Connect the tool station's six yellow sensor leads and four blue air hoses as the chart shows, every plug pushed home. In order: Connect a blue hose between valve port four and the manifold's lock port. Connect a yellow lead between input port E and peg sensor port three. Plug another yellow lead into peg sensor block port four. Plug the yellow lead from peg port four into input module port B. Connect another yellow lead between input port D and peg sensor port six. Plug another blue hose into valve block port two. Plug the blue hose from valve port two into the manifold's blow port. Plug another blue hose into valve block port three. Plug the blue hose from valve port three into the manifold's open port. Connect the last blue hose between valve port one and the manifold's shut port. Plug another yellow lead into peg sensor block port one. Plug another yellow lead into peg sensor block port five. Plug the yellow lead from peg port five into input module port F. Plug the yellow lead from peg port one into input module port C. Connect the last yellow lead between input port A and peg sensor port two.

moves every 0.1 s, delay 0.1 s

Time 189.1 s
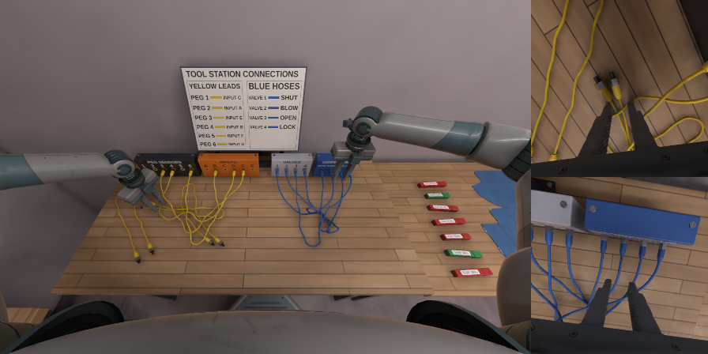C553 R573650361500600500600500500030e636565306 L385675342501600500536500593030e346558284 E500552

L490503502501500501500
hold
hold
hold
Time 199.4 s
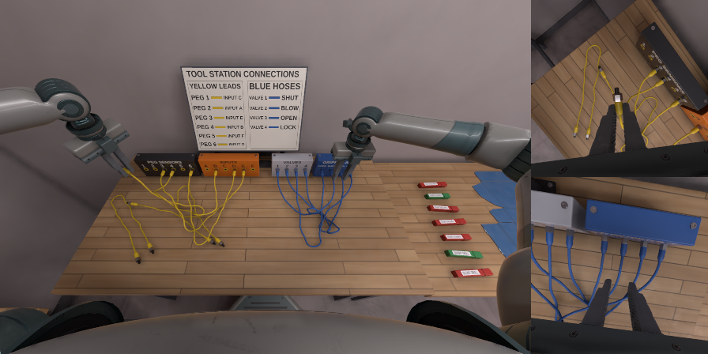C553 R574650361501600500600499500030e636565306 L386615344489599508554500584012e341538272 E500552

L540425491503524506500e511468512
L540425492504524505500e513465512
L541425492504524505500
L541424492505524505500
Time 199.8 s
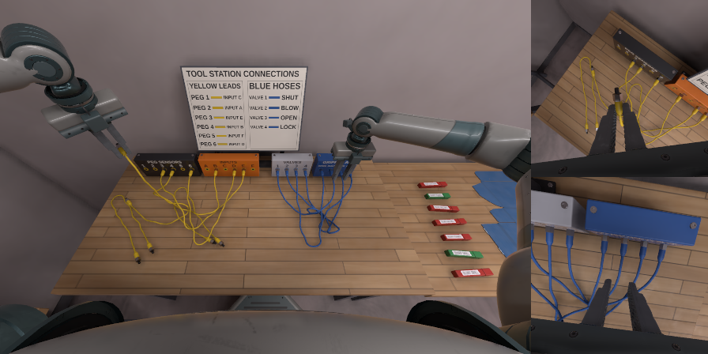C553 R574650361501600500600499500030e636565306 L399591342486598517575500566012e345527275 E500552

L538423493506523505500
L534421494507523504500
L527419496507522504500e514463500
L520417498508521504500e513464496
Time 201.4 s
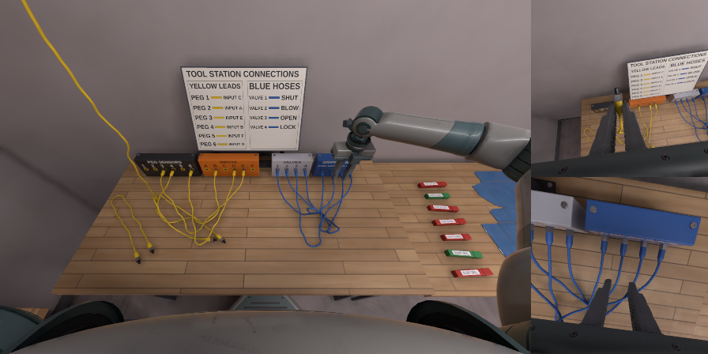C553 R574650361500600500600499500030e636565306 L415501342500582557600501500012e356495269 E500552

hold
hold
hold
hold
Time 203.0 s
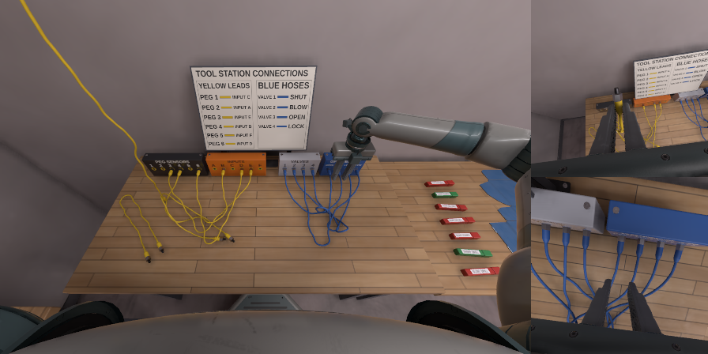C553 R572650360500600500600500500030e635565306 L414501342499582557600501500012e354496268 E500552

B494558500
B493562500
B493565500
B493566500
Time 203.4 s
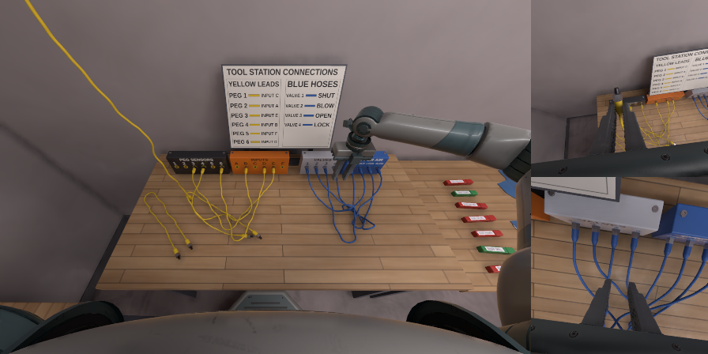C553 R573650361500600500600500500030e636565305 L415501342500582557600500500012e356495269 E500552

B493566500
B493564500
B494561500
B494555500
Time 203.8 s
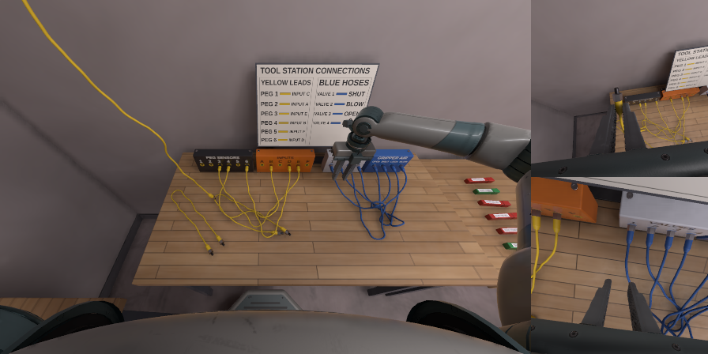C553 R574650361500600500600500500030e637565306 L415501342500582557600500500012e357495269 E500552

B495548500
B496540500
B497531500
B498520500
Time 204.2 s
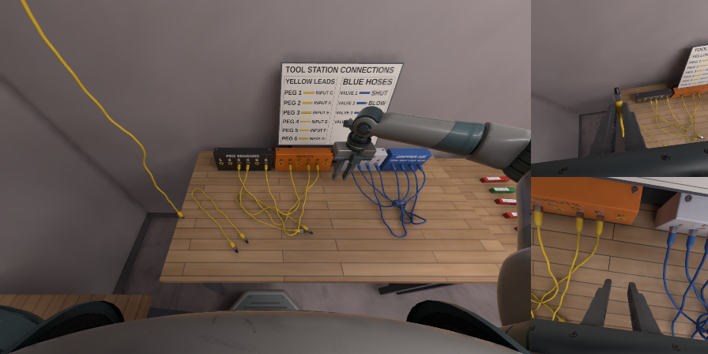C553 R574650361500600500600500500030e638565306 L415501342500582557600500500012e358495269 E500552

B499510500
hold
hold
hold
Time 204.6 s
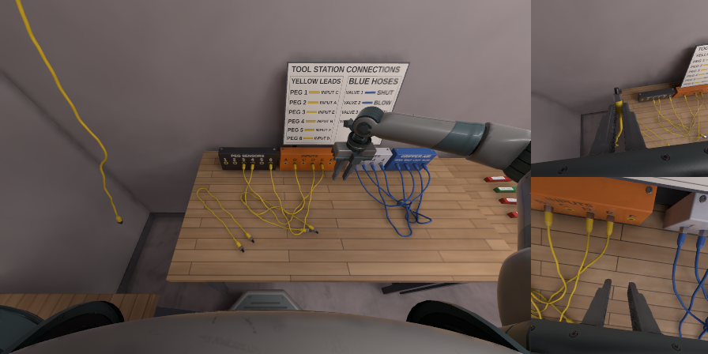C553 R574650361500600500600500500030e636565305 L415501342500582557600500500012e356495269 E500552

hold
hold
hold
hold
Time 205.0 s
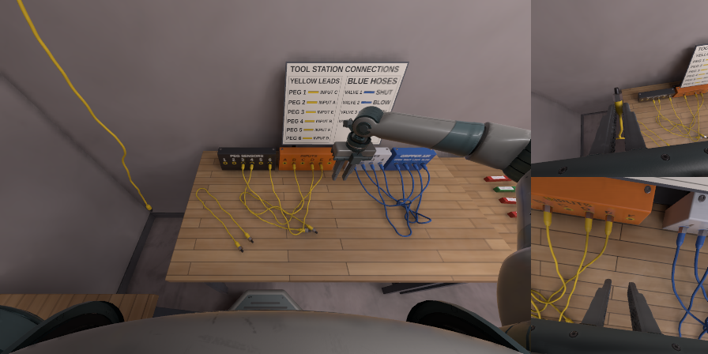C553 R574650361500600500600500500030e637565306 L415501342500582557600500500012e356495269 E500552

hold
hold
hold
hold
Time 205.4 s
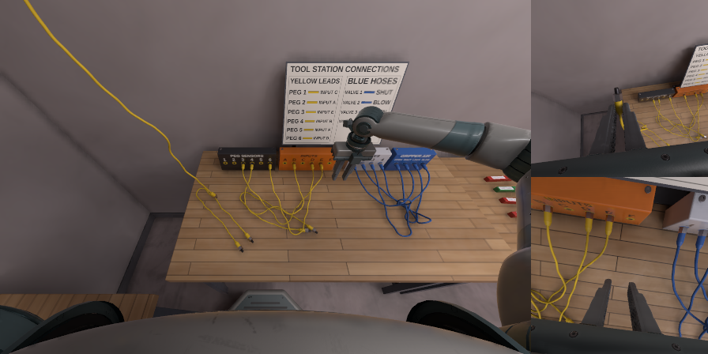C553 R573650361500600500600500500030e636565306 L415501342500582557600500500012e356495269 E500552

hold
hold
L514500494499500500500
L530500489
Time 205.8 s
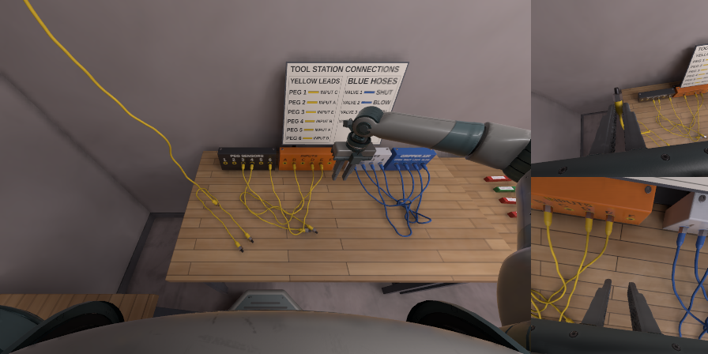C553 R574650361500600500600500500030e636565306 L416501342500582557600500500012e356495269 E500552

L551501484497500500500
L565501479496500500500e532470516
L575502476495501500500e540465517
L578502475495500499500e545463517
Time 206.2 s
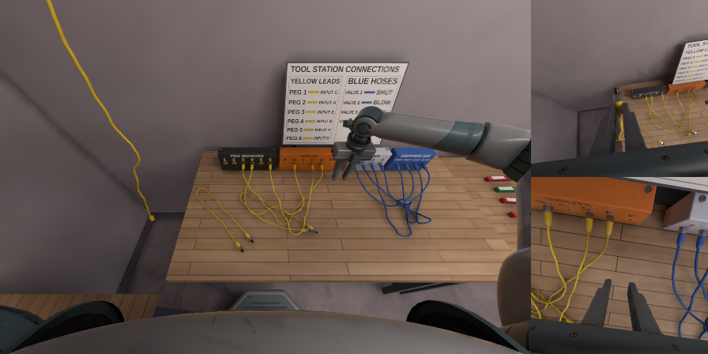C553 R574650361500600500600500500030e636565305 L435502336499584554600501500012e366486273 E500552

L578503474496500499500e549463517
L578503474496500499500e553464517
L577503474495501499500e557466516
L578503475495501499500e561469515
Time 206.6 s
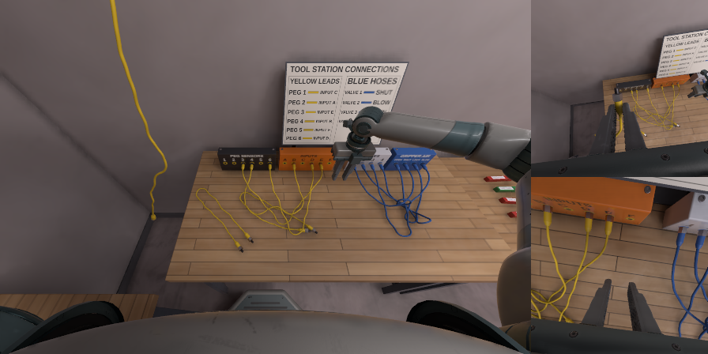C553 R573650361500600500600500500030e636565306 L461503329499587550600500500012e383473279 E500552

L577503475495500499500e564471513
R500499499 L577503475496500500500e566473511
L575505475496500500500e566477510
L570510476496500499500e563483509
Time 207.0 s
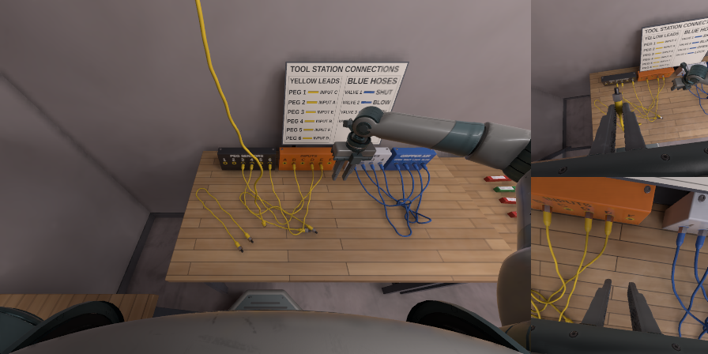C553 R573650361500600500600500500030e636565305 L487504321499589545600501501012e405463282 E500552

L552519482e545492509
L530525488e525499510
L511521494499501499500e509502508
Le502503506
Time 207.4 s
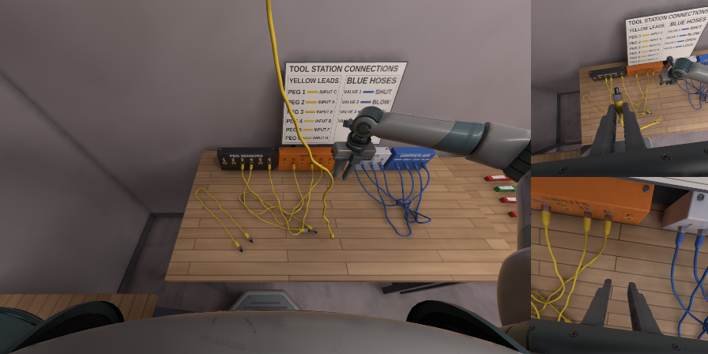C553 R573650361500600500600500500030e635565306 L501511316499590543600500501012e416461284 E500552

hold
L499500498
hold
hold
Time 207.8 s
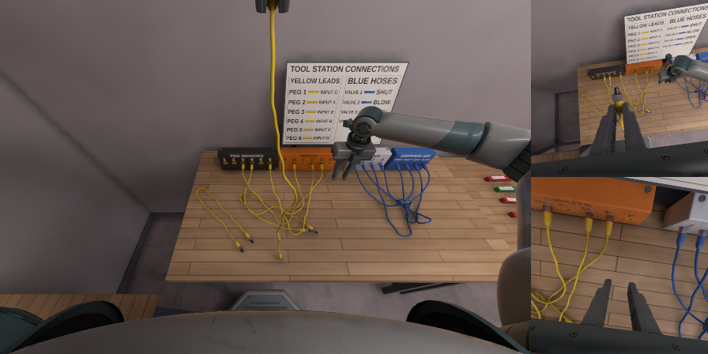C553 R573650361500600500600500500030e636565305 L501512316500591542600500500012e417461284 E500552

L494514497498500500500
L487530494495500500500
L479552491491500500500
L474566489488500500500
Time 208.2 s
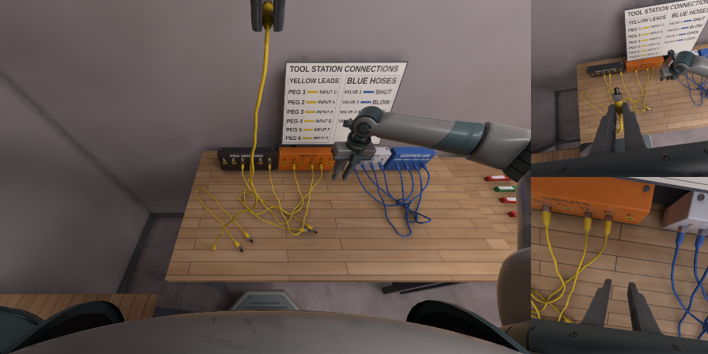C553 R573650361500600500600500500030e636565306 L498520315500592538600500500012e413464288 E500552

L471575487486500500500e474530529
L471579486486500500500e474533530
L471579486486499500500e475536531
L471579488486500500500e475541533
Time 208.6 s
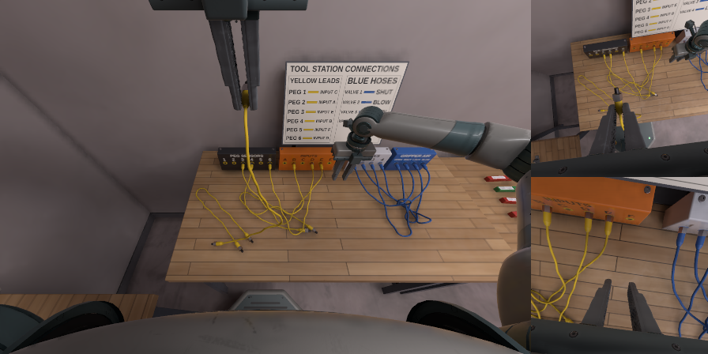C553 R573650361500600500600500500030e636565305 L489547311500597524600500500012e405474297 E500552

L470579494487500500500e475546534
L470579500488500500500e475550534
L470578508489500500500e475554533
L471576515491500500500e476556530
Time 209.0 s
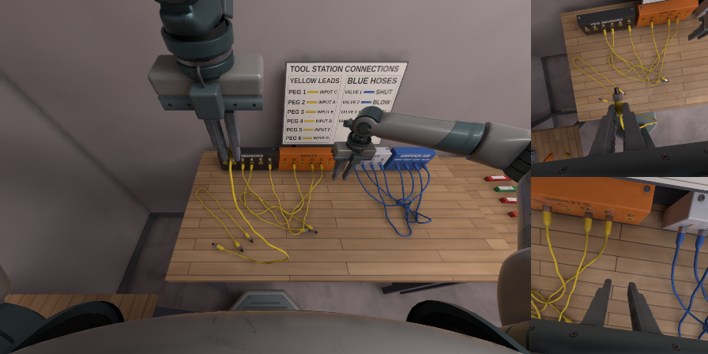C553 R573650361500600500600500500030e636565305 L480573311500600509600500500012e397490308 E500552

L472574524493500500500e476557526
L473571531495500500500e477557522
L474568539497500500500e479555518
L475564546498500500500e482552515
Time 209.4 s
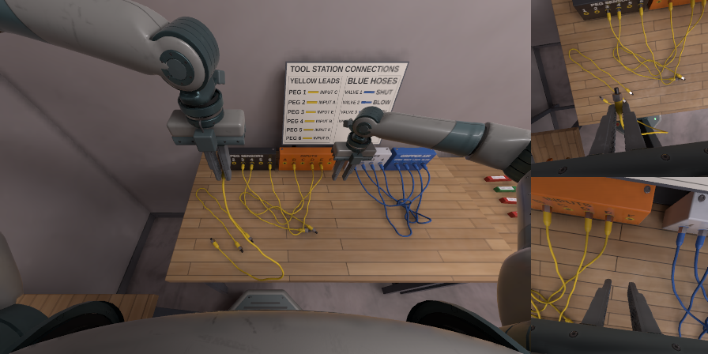C553 R573650360500600500600500500030e636565305 L471598321500600501600500500012e389508316 E500552

L476561552e485548512
L477559556
L477557558
L477556559
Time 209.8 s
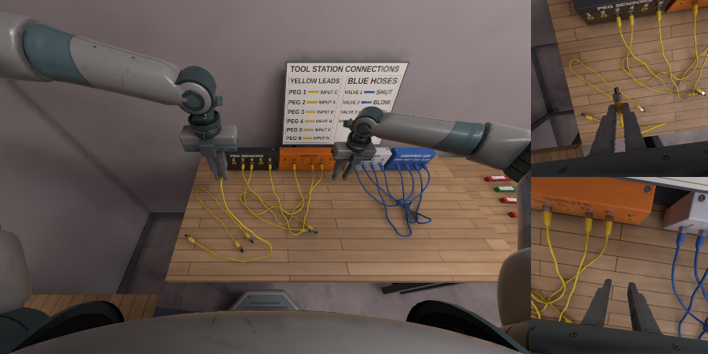C553 R574650360500600500600500500030e636565305 L464619339500600499600500500012e385524320 E500552

L477556559e500539510
L478556559e505539511
L478556559e509540512
L479556559e512541512
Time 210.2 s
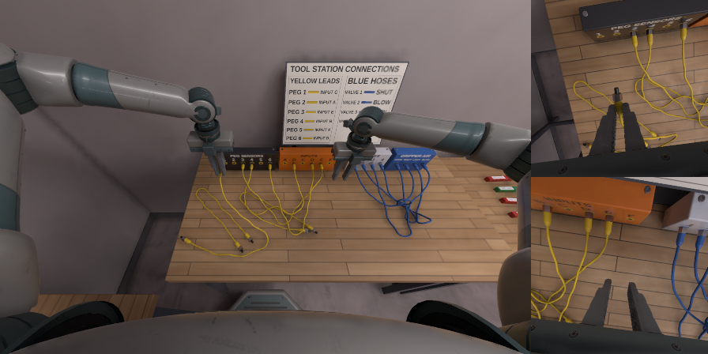C553 R574650360500600500600500500030e636565305 L456638358500600499600500500012e386538323 E500552

L481555553e514540511
L485553546e517538511
L491547534e517534509
L495538525e515528507
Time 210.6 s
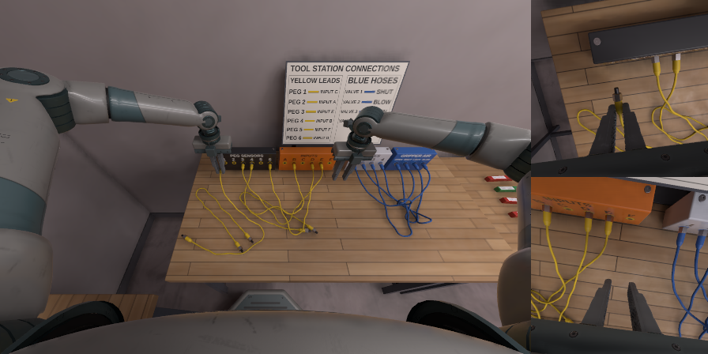C553 R574650360500600500600500500030e636565305 L451657374500600499600500500012e391551327 E500552

L499524514
L500510507502500500500
hold
L500499500
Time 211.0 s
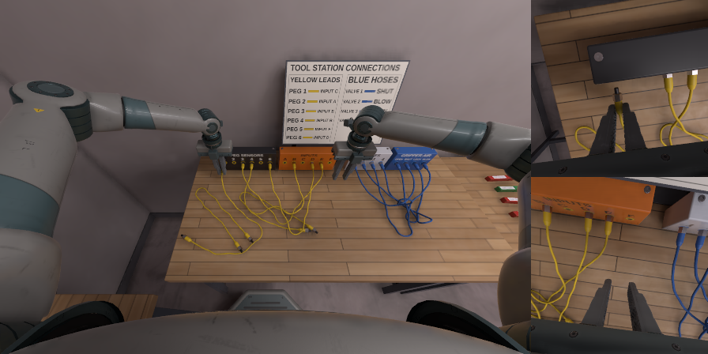C553 R573649360500600500600500500030e636565305 L450662377500600501600500500012e393554328 E500552

hold
hold
hold
hold
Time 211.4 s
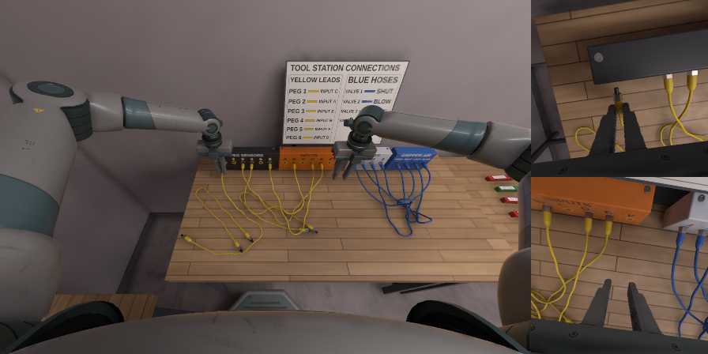C553 R574649360500600500600500500030e636565305 L450662378500600501600500500012e393554328 E500552

L500499500
hold
hold
hold
